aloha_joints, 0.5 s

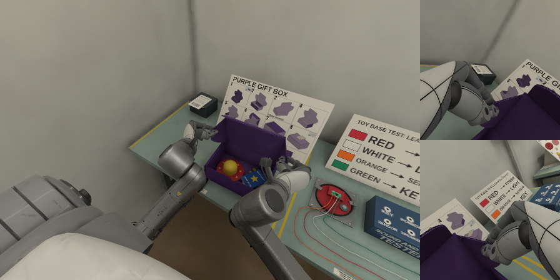R joints 22 3 -60 108 -49 -93 139, 564 45 189, 80 43 -42, 49 -87 3, 0, tips 17 43 134, 18 56 136, 7 48 68, -11 46 60. L joints -7 16 -12 133 -23 -61 107, 554 312 188, 82 -38 -43, -43 -90 -2, 0, tips 17 -41 134, 18 -54 135, 7 -48 68, -11 -45 61. Torso joints 759. Base. Head 33 46. Camera 121 46 659, 59 38 -72, 54 -84 0
[-0.115, 0.271, -0.209, 2.317, -0.394, -1.073, 1.875, 0.00, 0.017, -0.041, 0.134, 0.018, -0.054, 0.135, 0.007, -0.048, 0.068, -0.011, -0.045, 0.061, 0.381, 0.049, -1.045, 1.888, -0.857, -1.625, 2.422, 0.00, 0.017, 0.043, 0.134, 0.018, 0.056, 0.136, 0.007, 0.048, 0.068, -0.011, 0.046, 0.060, 0.759, 0.000, 0.000, 0.000, 0.575, 0.796]

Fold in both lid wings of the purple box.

[-0.119, 0.229, -0.267, 2.314, -0.489, -1.085, 1.928, 0.00, 0.020, -0.066, 0.123, 0.023, -0.030, 0.124, 0.007, -0.049, 0.068, -0.011, -0.045, 0.061, 0.382, -0.003, -1.066, 1.839, -0.891, -1.645, 2.465, 0.00, 0.019, 0.066, 0.124, 0.023, 0.030, 0.123, 0.007, 0.048, 0.067, -0.011, 0.046, 0.060, 0.759, 0.000, 0.000, 0.000, 0.575, 0.796]
